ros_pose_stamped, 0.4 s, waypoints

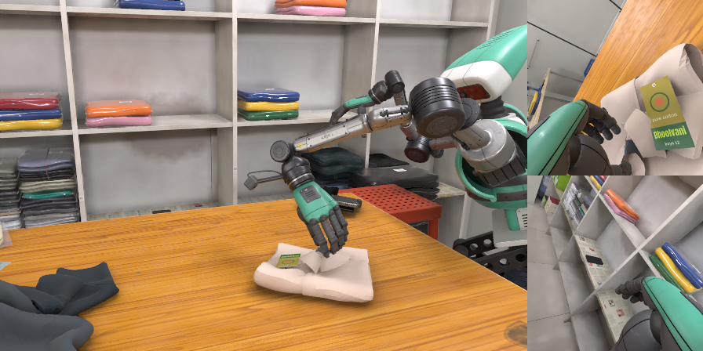R 561 -153 204, 21 -1 -98, 98 1 21, 96, tips 15 -12 123, 21 106 124, 4 106 125, -13 107 122, -28 104 102. L 436 522 63, -26 -22 -94, 66 -75 -1, 40, tips 15 -19 124, 21 -74 126, 4 -74 125, -13 -74 121, -28 -76 109. Camera 172 1434 484, 39 -88 -27, -91 -41 1
right_pose: {position: {x: 0.5608, y: -0.1525, z: 0.2038}, orientation: {x: 0.702, y: 0.705, z: 0.069, w: 0.077}}
right_gripper: {position: 0.0960}
right_thumb: {thumb_x: 0.0149, thumb_y: -0.0120, thumb_z: 0.1231}
right_index: {index_x: 0.0211, index_y: 0.1057, index_z: 0.1242}
right_middle: {middle_x: 0.0040, middle_y: 0.1063, middle_z: 0.1253}
right_ring: {ring_x: -0.0125, ring_y: 0.1067, ring_z: 0.1216}
right_little: {little_x: -0.0281, little_y: 0.1044, little_z: 0.1022}
left_pose: {position: {x: 0.4356, y: 0.5218, z: 0.0631}, orientation: {x: 0.922, y: 0.347, z: -0.164, w: 0.057}}
left_gripper: {position: 0.0397}
left_thumb: {thumb_x: 0.0150, thumb_y: -0.0194, thumb_z: 0.1243}
left_index: {index_x: 0.0206, index_y: -0.0743, index_z: 0.1259}
left_middle: {middle_x: 0.0036, middle_y: -0.0739, middle_z: 0.1255}
left_ring: {ring_x: -0.0127, ring_y: -0.0744, ring_z: 0.1215}
left_little: {little_x: -0.0275, little_y: -0.0764, little_z: 0.1088}

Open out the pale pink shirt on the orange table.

right_pose: {position: {x: 0.5607, y: -0.1526, z: 0.2037}, orientation: {x: 0.702, y: 0.705, z: 0.069, w: 0.077}}
left_pose: {position: {x: 0.4368, y: 0.5197, z: 0.0451}, orientation: {x: 0.919, y: 0.354, z: -0.163, w: 0.059}}
left_thumb: {thumb_x: 0.0151, thumb_y: -0.0194, thumb_z: 0.1243}
left_index: {index_x: 0.0205, index_y: -0.0745, index_z: 0.1259}
left_middle: {middle_x: 0.0037, middle_y: -0.0740, middle_z: 0.1254}
left_ring: {ring_x: -0.0126, ring_y: -0.0742, ring_z: 0.1213}
left_little: {little_x: -0.0273, little_y: -0.0762, little_z: 0.1088}
